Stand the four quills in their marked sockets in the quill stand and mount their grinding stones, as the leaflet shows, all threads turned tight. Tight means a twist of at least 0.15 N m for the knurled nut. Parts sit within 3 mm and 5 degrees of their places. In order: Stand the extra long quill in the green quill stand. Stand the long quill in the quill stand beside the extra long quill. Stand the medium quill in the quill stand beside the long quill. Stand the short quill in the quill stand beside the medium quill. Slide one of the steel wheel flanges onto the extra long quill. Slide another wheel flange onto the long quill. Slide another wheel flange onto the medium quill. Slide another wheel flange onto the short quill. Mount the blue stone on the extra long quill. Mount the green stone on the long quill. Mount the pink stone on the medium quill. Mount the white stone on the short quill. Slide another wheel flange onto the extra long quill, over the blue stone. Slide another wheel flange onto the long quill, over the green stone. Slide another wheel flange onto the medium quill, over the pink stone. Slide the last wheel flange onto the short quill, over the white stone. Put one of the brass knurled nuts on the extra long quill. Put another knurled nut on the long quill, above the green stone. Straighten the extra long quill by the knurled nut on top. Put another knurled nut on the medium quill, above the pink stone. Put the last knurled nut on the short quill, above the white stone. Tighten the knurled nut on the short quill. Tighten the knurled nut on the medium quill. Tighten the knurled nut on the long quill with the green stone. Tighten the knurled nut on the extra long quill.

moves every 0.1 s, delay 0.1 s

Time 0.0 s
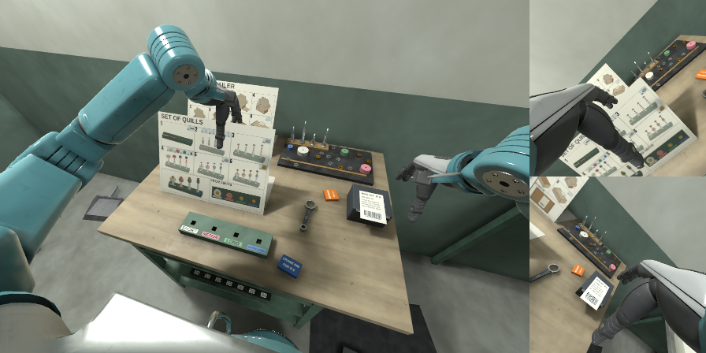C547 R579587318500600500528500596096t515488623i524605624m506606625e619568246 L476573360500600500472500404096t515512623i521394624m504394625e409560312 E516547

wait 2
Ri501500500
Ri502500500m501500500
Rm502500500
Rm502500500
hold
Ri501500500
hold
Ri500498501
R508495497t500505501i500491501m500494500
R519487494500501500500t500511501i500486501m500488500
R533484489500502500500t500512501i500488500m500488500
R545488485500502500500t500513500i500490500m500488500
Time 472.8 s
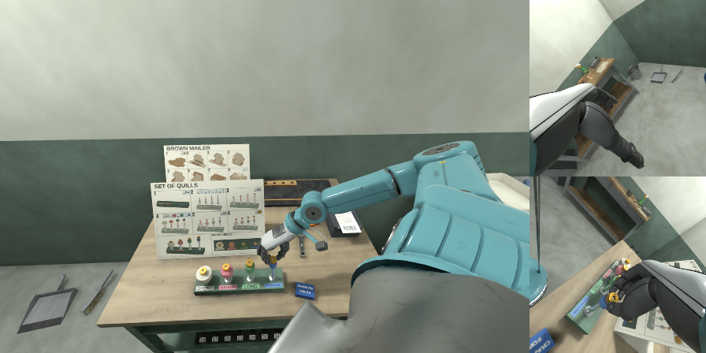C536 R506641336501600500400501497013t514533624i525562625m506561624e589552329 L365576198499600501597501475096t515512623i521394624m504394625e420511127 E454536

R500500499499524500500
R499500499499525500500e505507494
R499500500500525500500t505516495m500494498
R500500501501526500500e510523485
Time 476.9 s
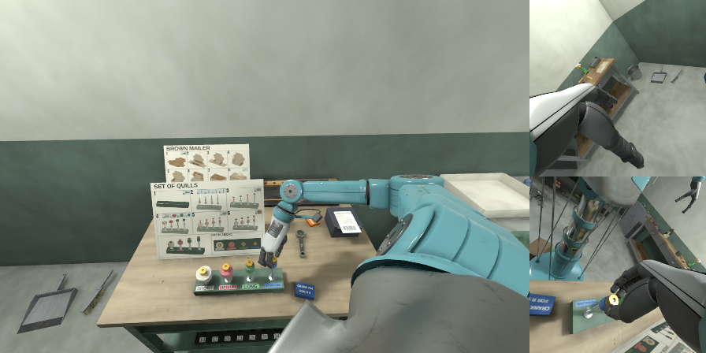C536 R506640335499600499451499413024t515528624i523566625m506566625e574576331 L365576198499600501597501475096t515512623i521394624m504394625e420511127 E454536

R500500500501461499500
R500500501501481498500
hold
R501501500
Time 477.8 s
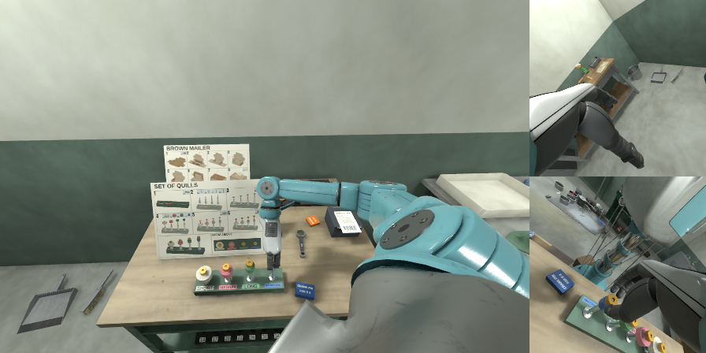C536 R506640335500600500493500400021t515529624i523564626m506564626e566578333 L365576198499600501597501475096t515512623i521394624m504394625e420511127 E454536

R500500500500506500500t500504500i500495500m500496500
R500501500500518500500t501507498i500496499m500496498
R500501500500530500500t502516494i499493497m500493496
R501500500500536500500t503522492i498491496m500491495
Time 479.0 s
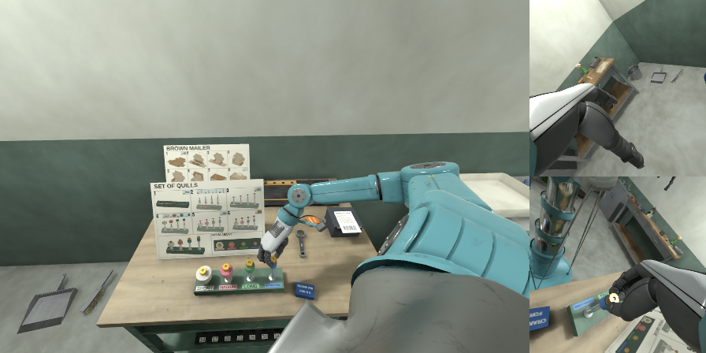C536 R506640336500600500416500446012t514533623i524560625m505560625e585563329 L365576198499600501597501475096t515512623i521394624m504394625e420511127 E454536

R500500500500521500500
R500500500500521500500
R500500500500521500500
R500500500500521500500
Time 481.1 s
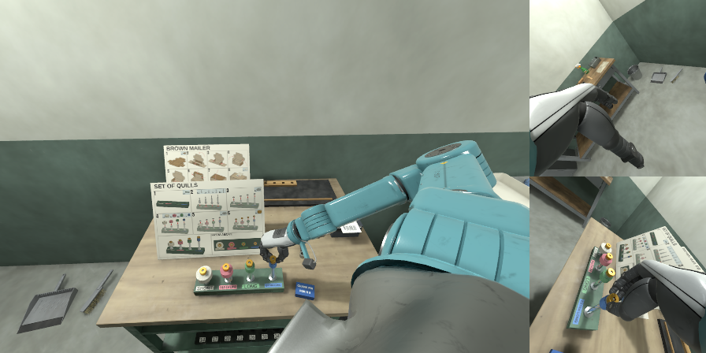C536 R506641335500600500406500534013t515533624i524561625m506560625e590553328 L365576198499600501597501475096t515512623i521394624m504394625e420511127 E454536

R500500500500490500500t500499500
R500499500500492500500t500499500i500502500m500502500
R500499500500495500500t501498500i500502500m500502500
Rt500497500i500503500m500503500
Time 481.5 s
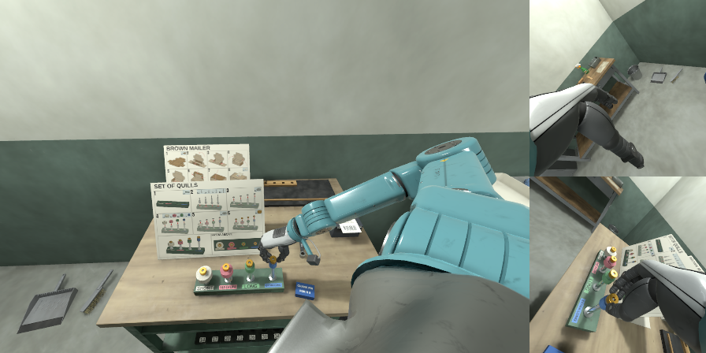C536 R506640335500600500403500523018t514530624i524563625m506562625e589551329 L365576198499600501597501475096t515512623i521394624m504394625e420511127 E454536

Rm500503500
Ri500501500m500502500
hold
Rt501503500i500498500m501497500
Rt501505500i500495500m501495500
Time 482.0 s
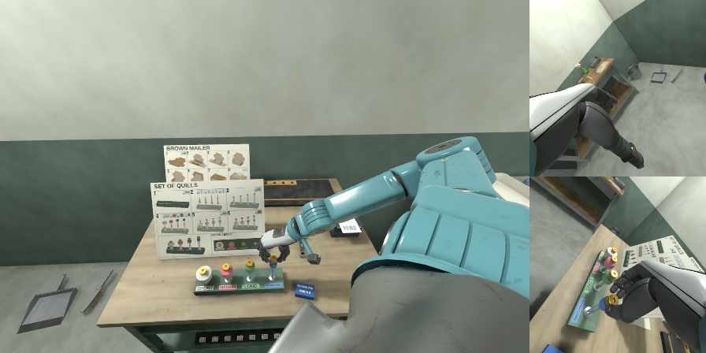C536 R506640336500600500403500523022t514528624i524565625m506565625e589551329 L365576198499600501597501475096t515512623i521394624m504394625e420511127 E454536

R500501500500501500500
R500500500500502500500t500499500i500495500m499500500
R500500500500504500500t501505499i499498500m500497499
R500501500500510500500t502516495i499494498m499492497
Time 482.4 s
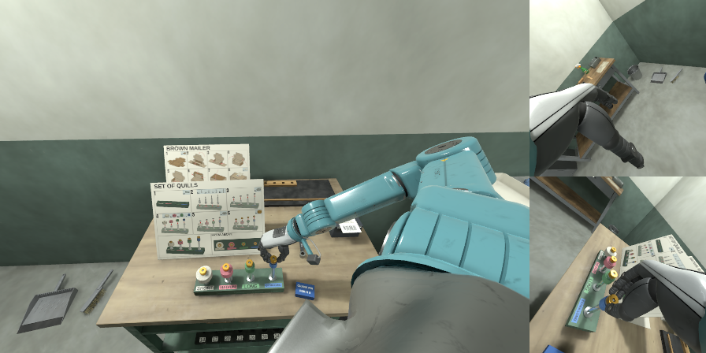C536 R506640336500600500403500525017t515530624i524560626m506562626e589551329 L365576198499600501597501475096t515512623i521394624m504394625e420511127 E454536

R500501499500518500500t502521493i498493497m500490496
R500500500500522500500
R500500500500522500500t503520493i498491496m500489495
R500500500500522500500t505518494i499492497m499489496
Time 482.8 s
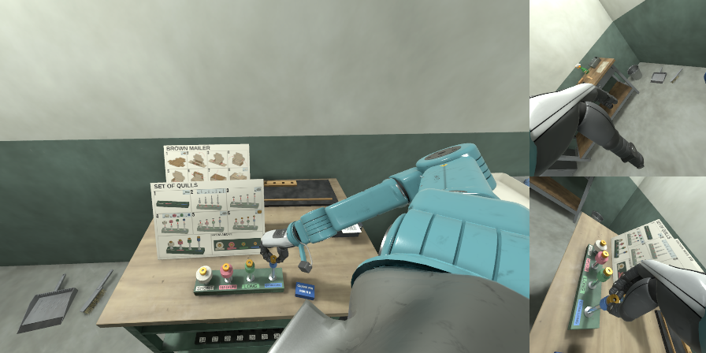C536 R506640336500600500413500549013t512533624i523559625m507561625e590554328 L365576198499600501597501475096t515512623i521394624m504394625e420511127 E454536

R500500500500523500500t507521493i499491497m499488495
R500500500500523500500t509524491i498491497m499486494
R500500500500521500500t510527489i497490496m499485492
R500500500501516500500
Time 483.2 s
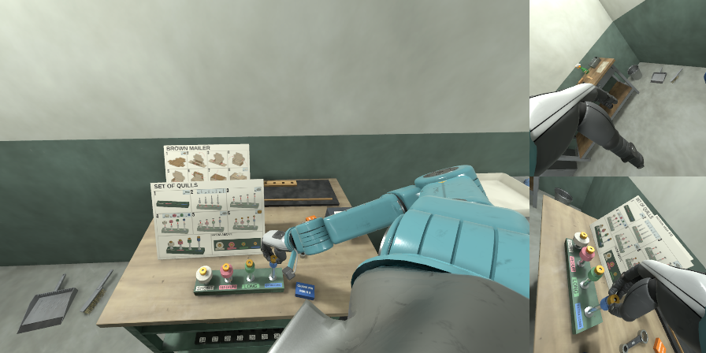C536 R506640335500600499436500576011t510533623i524558624m507562625e591566323 L365576198499600501597501475096t515512623i521394624m504394625e420511127 E454536

R500500501501511500500t511526490m499484493
R500500501500508500500t513526490m499484493
R500500500500499500500
hold
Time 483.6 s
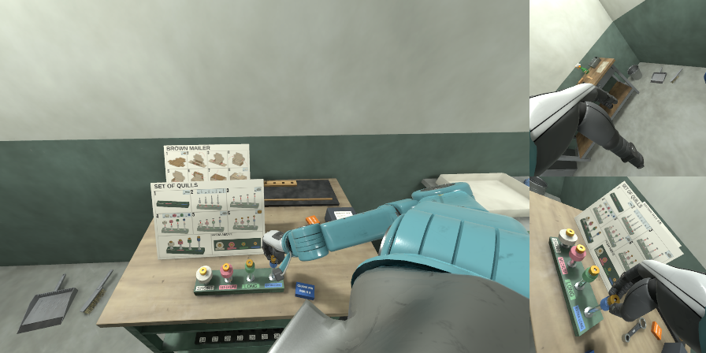C536 R506640335500600500443500582011t509534623i524558624m507562625e591570321 L365576198499600501597501475096t515512623i521394624m504394625e420511127 E454536

Rt514527489
hold
hold
R500500500500499500500t512520493i498492497m499487494
R500500500500497500500t504507498i499497499m500496498
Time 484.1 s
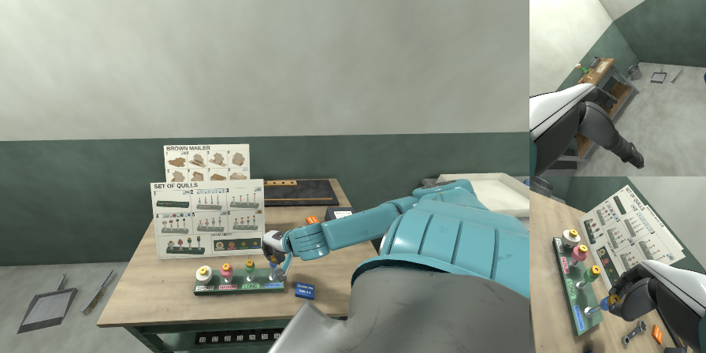C536 R506640335500600500440499580012t509534623i524558624m506562625e591569322 L365576198499600501597501475096t515512623i521394624m504394625e420511127 E454536

Rt500499500i500501500m500501500
Rt500499500i500501500m500501500
Rt501499500i500502500m500502500
Rt501498500i500502500m500502500
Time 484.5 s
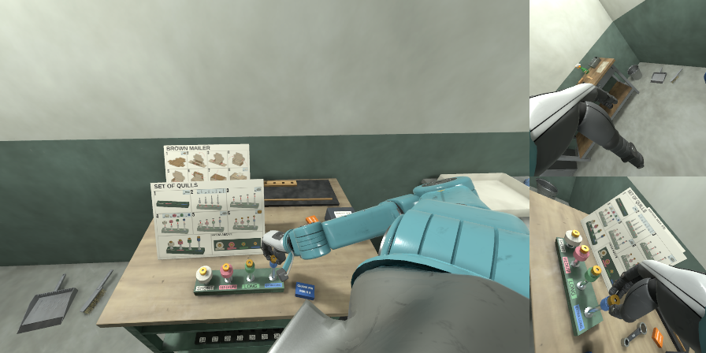C536 R506640335500600500439500579016t508531623i524560625m506564626e591568322 L365576198499600501597501475096t515512623i521394624m504394625e420511127 E454536

Rt501496500i500504500m500504500
Ri500504500m500502500
Ri500502500
Rt503497500i500503500m500501499
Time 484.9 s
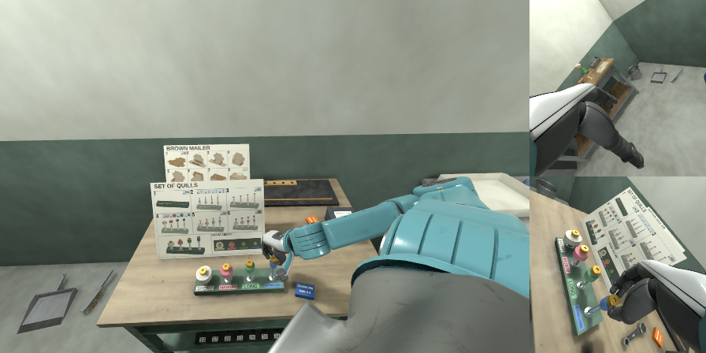C536 R506640335500600500439500579023t509527623i524564625m506567626e591568322 L365576198499600501597501475096t515512623i521394624m504394625e420511127 E454536

R500499500t504497501i500504501m500502500
R500495500t504498501m500502500
R500483500500497500500t503499500i500503500
R496472501500494500500t502500500
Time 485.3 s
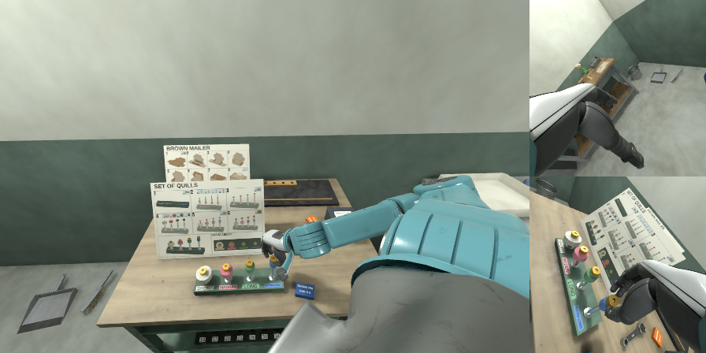C536 R506637335500600500437499578029t514525624i524568625m506569625e591565323 L365576198499600501597501475096t515512623i521394624m504394625e420511127 E454536

R482472506500487500500i500501500
R467478511500481500500
R456487514499478500500
R451495514499478500500
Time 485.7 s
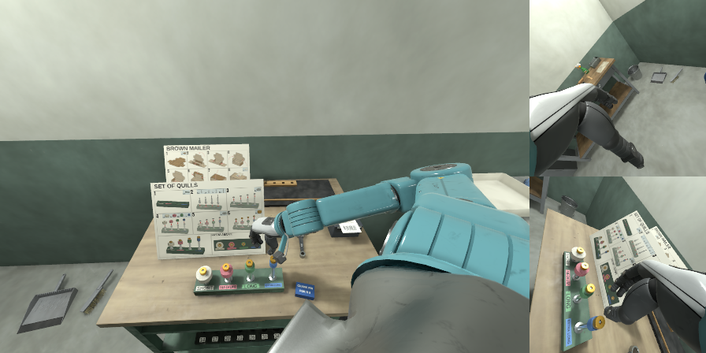C536 R494628339500600500421500561029t514525624i524569625m506569625e586567327 L365576198499600501597501475096t515512623i521394624m504394625e420511127 E454536

R448498510500477500500
R446499504501477500500
R446499496501477501500
R448499490500478501500
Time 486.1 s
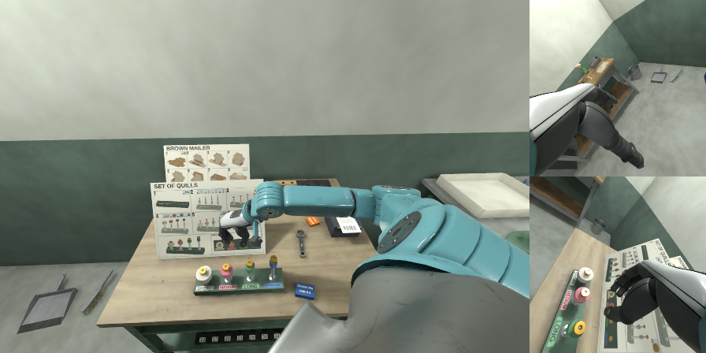C536 R471628341500600500405500531029t514525624i524569625m506569625e567582331 L365576198499600500597501475096t515512623i521394624m504394625e420511127 E454536

R452503486500484500500
R456510484500490500500
R466520486
R476527491501499501500
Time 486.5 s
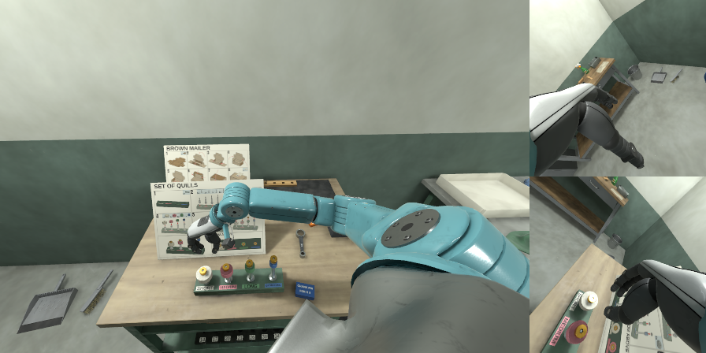C536 R453632335501600499401501514029t514525624i524569625m506569625e549589330 L365576198499600500597501475096t515512623i521394624m504394625e420511127 E454536

R487531495
R495532498
R499530499
R500525500
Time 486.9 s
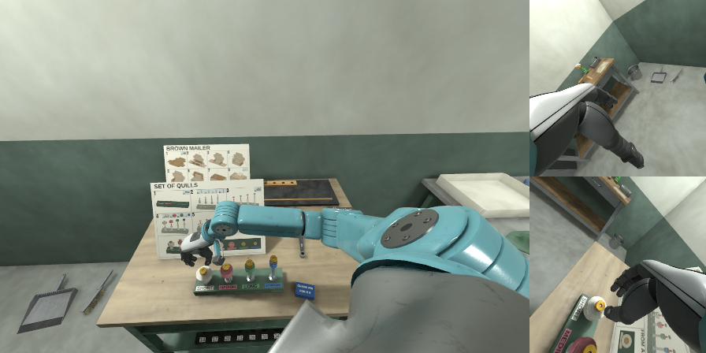C536 R449645334500600500401500514029t514525624i524569625m506569625e545595326 L365576198499600501597501475096t515512623i521394624m504394625e420511127 E454536

R500515500
R500505500
hold
hold
hold
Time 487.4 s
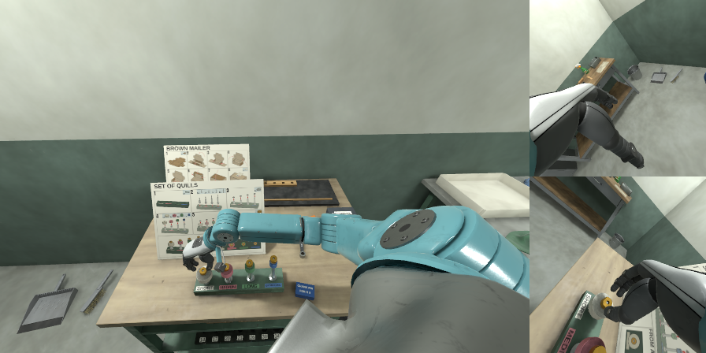C536 R449649333500600500401500515029t514525624i524569625m506569625e545596325 L365576198499600501597501475096t515512623i521394624m504394625e420511127 E454536

hold
R500506500m500499500
R500512500t501507499i499496499m500496499
R500513499t501502500i500498500m500498500
R500510500t501505499i500497499m500497499
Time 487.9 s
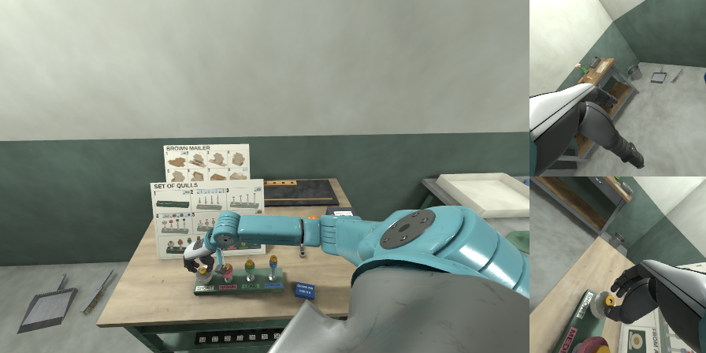C536 R449653333500600500401500515023t515528624i523566625m506566625e545597324 L365576198499600501597501475096t515512623i521394624m504394625e420511127 E454536

Rt501514497i499493499m500493498
R500502500t500501500i500500501m500499500
Rt500506498i500497499m500497499
Rt500494501i501501500m500502501
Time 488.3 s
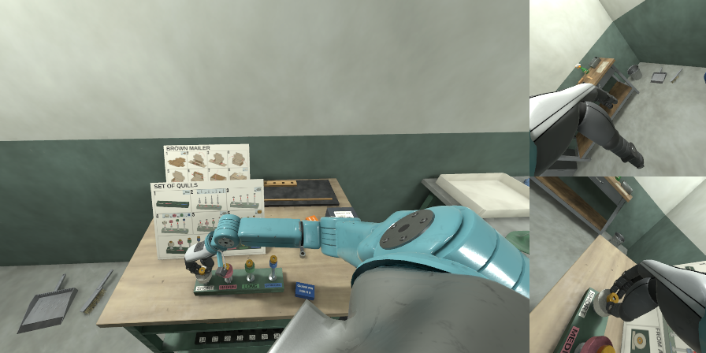C536 R449654333500600500401500515017t515532623i524564625m506564624e545597324 L365576198499600501597501475096t515512623i521394624m504394625e420511127 E454536

Rm500502501
Rt500499501m500501501
Rt501513497i499495499m500494498
R500500500500501500500t502524492i498489497m499489496
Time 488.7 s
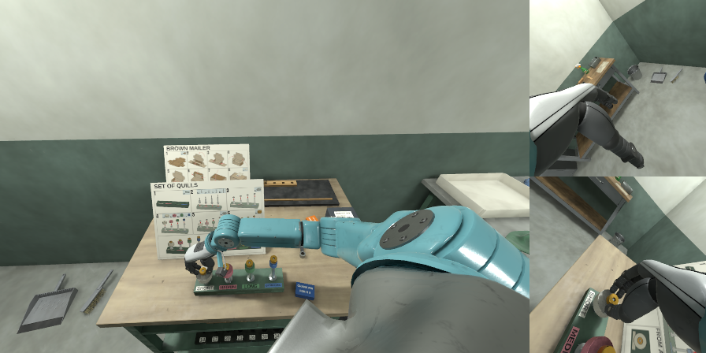C536 R449654333500600500401500515017t516532624i524564625m506564625e545597324 L365576198499600501597501475096t515512623i521394624m504394625e420511127 E454536

R500500500500502500500t502525490i498488496m499488495
R500499500500504500500i498488496m499488495
R500499500500511500500i498488496m500488495
R500499500500518500500i498487496
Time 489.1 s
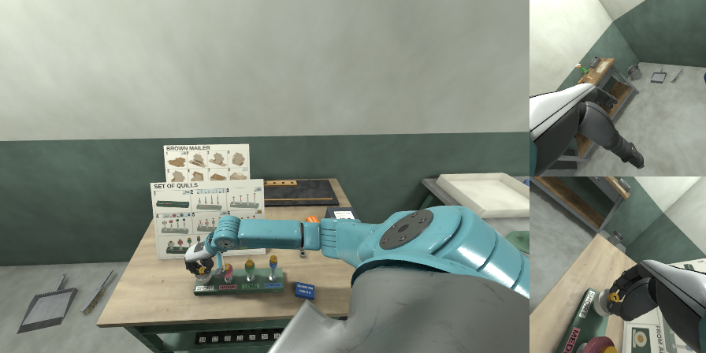C536 R449654333500600500402500520012t515535623i524562624m505562624e545598323 L365576198499600501597501475096t515512623i521394624m504394625e420511127 E454536

R500499500500521500500t504522491
R500500500500522500500
R500500500500523500500
R500500500500523500500
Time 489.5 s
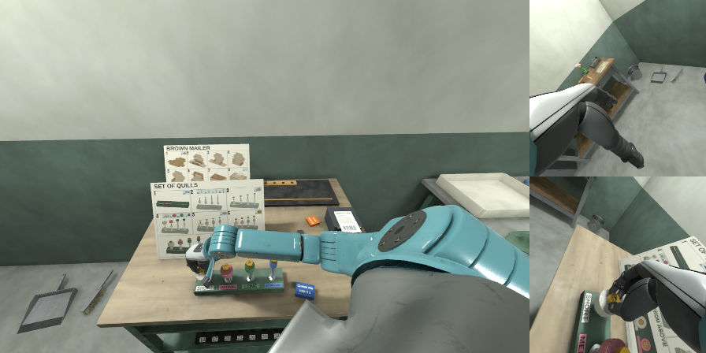C536 R449654333500600499415500552011t511535623i524560624m506563625e543604315 L365576198499600501597501475096t515512623i521394624m504394625e420511127 E454536

R500500501500522499500t509523491i497491497m499487494
R500500501501521499500
R501500501501517500500t513523491m499486494
R500499500500511500500
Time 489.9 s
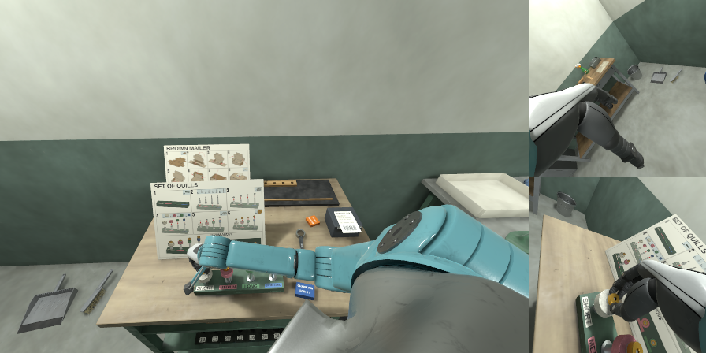C536 R450654334500600500433500575010t510536623i524562625m505560624e539608308 L365576198499600501597501475096t515512623i521394624m504394625e420511127 E454536

R499499499500508500500t512523491i498487495m500491496
R499500499500507500500
R499500499500507500500
R499500499500508500500t513522491i496486495e494501498
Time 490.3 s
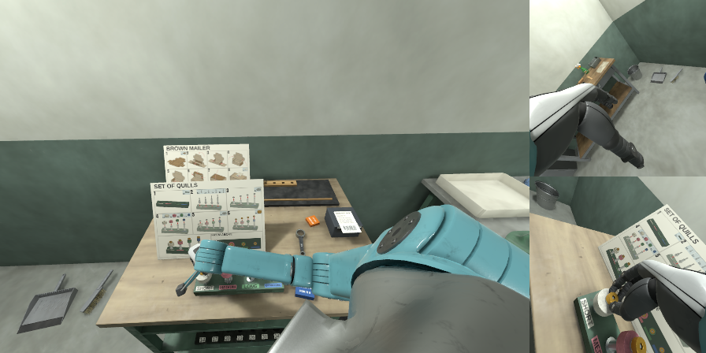C536 R450654334500600500442500581009t510536622i525562625m505559623e537610305 L365576198499600501597501475096t515512623i521394624m504394625e420511127 E454536

R499500500500508500500
R499500500500508499500
R500500500500500500500t515523490i496485494
hold
